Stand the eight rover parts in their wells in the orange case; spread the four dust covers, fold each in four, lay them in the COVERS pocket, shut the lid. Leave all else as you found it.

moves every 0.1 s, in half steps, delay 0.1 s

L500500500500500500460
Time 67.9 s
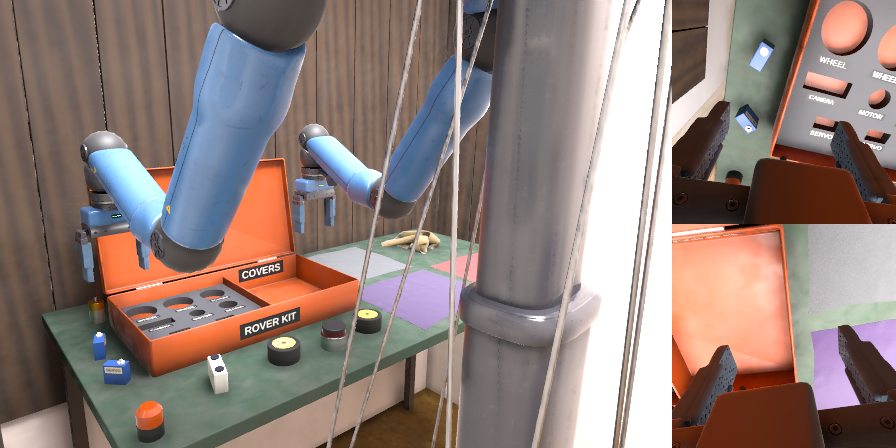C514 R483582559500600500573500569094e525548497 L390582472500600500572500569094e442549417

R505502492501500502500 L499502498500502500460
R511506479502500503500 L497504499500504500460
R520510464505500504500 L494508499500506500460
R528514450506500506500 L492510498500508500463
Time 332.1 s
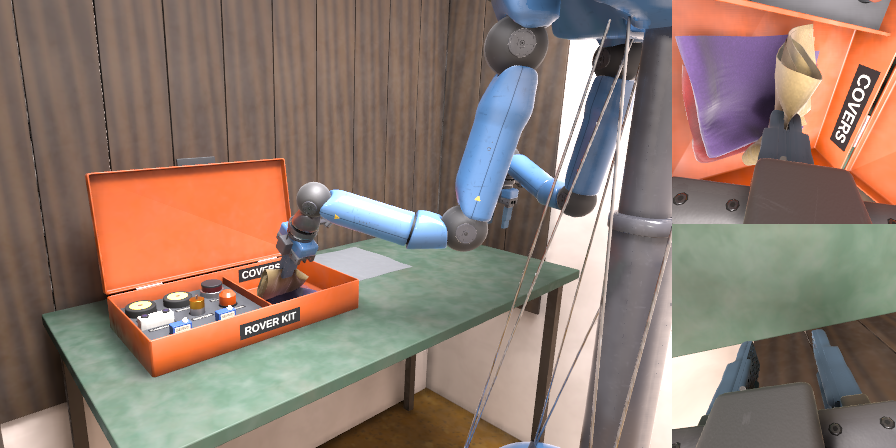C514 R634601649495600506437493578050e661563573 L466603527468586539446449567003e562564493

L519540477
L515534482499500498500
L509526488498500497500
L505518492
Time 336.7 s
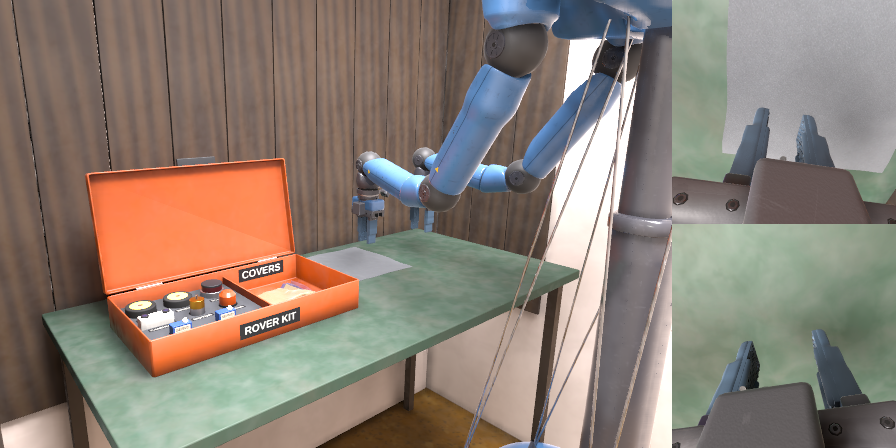C514 R568603640501600500440500580050e628550588 L521603605499600500439500580028e558551534

hold
hold
B500504501
B501516503
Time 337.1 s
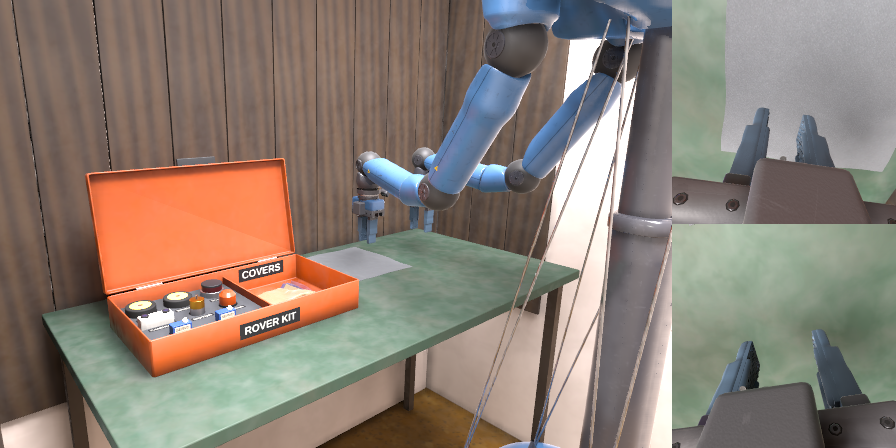C514 R568603640501600500440500580050e628550588 L521603605499600500439500580028e557551534

B502531506
B503542508
B504546509
B504544509
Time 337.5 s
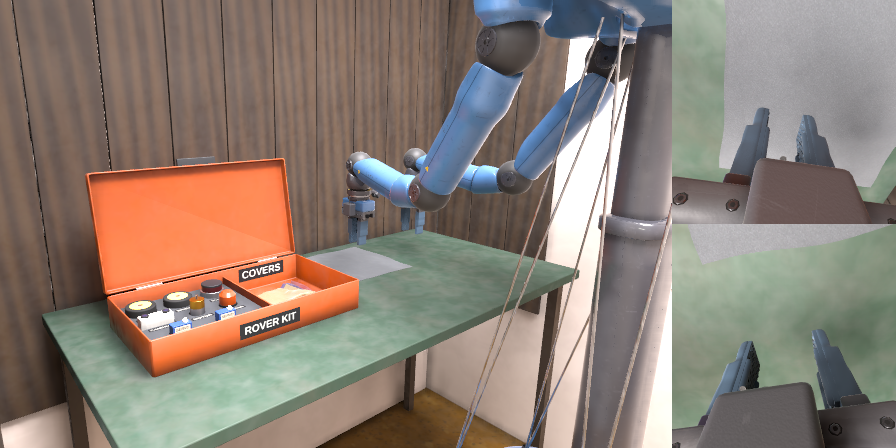C514 R557603633500600500439500579050e617550581 L510603597499600500438499579028e547551526

B503534507
B501518503
hold
hold
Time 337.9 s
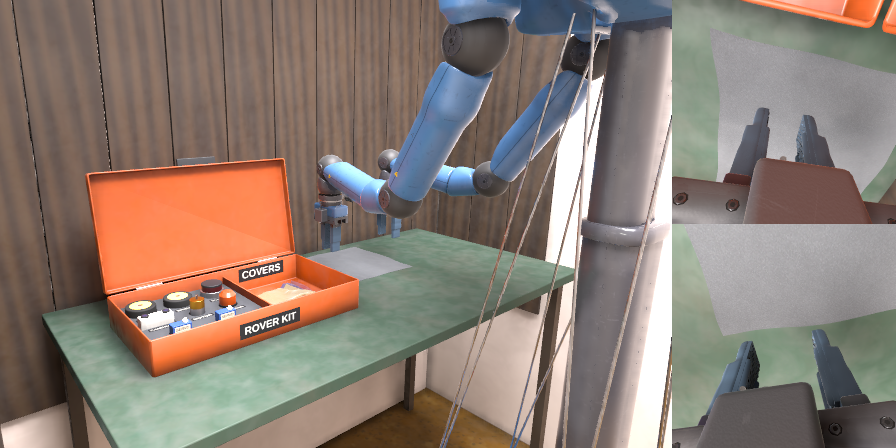C514 R539603622502600501437500578050e602550573 L493603585500600501436500577028e534551516

L508496505
hold
hold
hold
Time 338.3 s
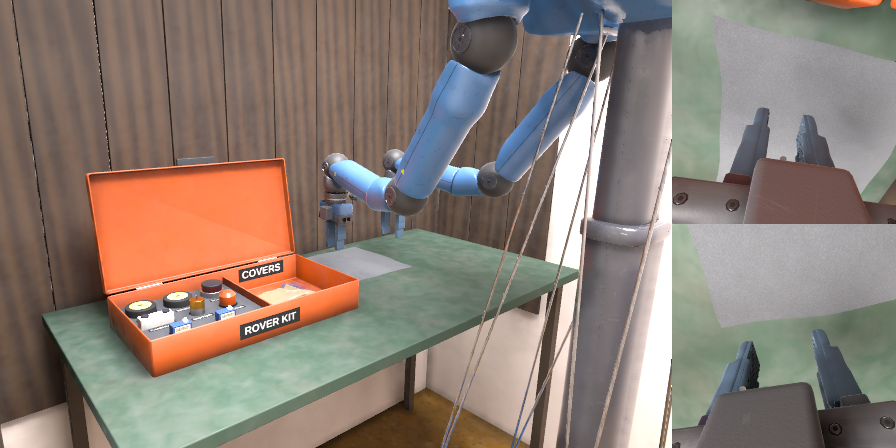C514 R542603624500600500437500578050e603550573 L496603587499600500437499577028e535551517

hold
hold
hold
hold
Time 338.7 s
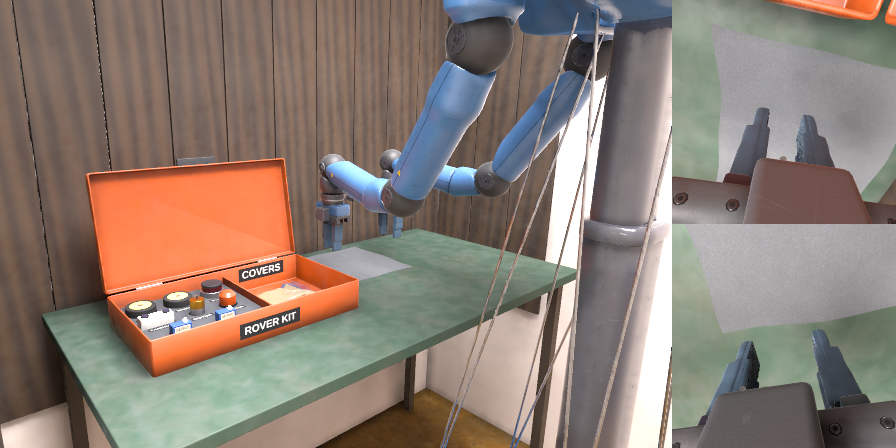C514 R541603623501600500437500578050e603550573 L495603586500600500437500577028e534551516

R491510505 L490510504500500500522
R484520512 L479522508
R479526520 L473528514
R479530523 L473530517
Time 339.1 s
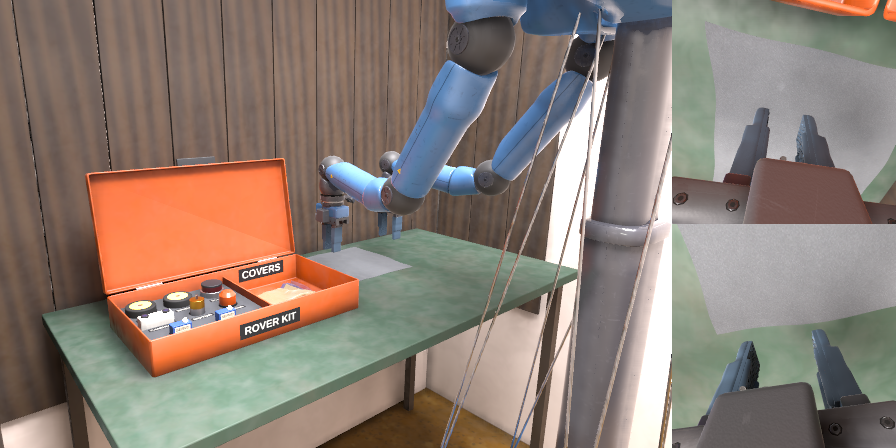C514 R540605624501600500437500578050e601549574 L493605587499600500437500577028e533550518

R480532524 L474530518
R480532524501500502500 L474530518500502500500
R481534519 L476534515
R485538514 L480538510
